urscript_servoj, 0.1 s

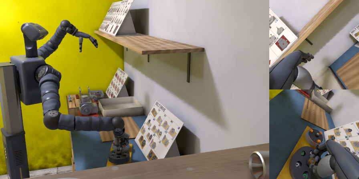R joints -37 55 37 86 99 -73 -77, 309 -557 877, -1 0 -100, 69 73 -1, 11, tips 12 34 123, 23 60 124, 6 59 123, -10 40 63, -21 39 57. L joints 110 37 -60 113 80 -92 48, 469 68 1373, 25 -5 -97, -85 46 -24, 96, tips 15 12 123, 21 -106 124, 4 -106 125, -13 -107 122, -28 -104 102. Torso joints 770. Camera -460 -1789 1609, 56 79 -26, 81 -58 -1
servoj([-0.6492, 0.9676, 0.6440, 1.5074, 1.7335, -1.2730, -1.3522]) # right
rq_move(225) # right
set_thumb([0.012, 0.034, 0.123]) # right
set_index([0.023, 0.060, 0.124]) # right
set_middle([0.006, 0.059, 0.123]) # right
set_ring([-0.010, 0.040, 0.063]) # right
set_little([-0.021, 0.039, 0.057]) # right
servoj([1.9222, 0.6376, -1.0433, 1.9692, 1.3978, -1.6032, 0.8370]) # left
rq_move(0) # left
set_thumb([0.015, 0.012, 0.123]) # left
set_index([0.021, -0.106, 0.124]) # left
set_middle([0.004, -0.106, 0.125]) # left
set_ring([-0.013, -0.107, 0.122]) # left
set_little([-0.028, -0.104, 0.102]) # left
set_torso([0.770])

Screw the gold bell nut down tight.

servoj([-0.7606, 0.8306, 0.7482, 1.7093, 1.5106, -1.0305, -0.8522]) # right
rq_move(255) # right
set_thumb([0.017, 0.053, 0.116]) # right
set_index([0.022, 0.051, 0.121]) # right
set_middle([0.006, 0.053, 0.121]) # right
set_ring([-0.010, 0.040, 0.060]) # right
set_little([-0.020, 0.039, 0.056]) # right
servoj([1.9217, 0.6392, -1.0430, 1.9703, 1.3975, -1.6029, 0.8367]) # left
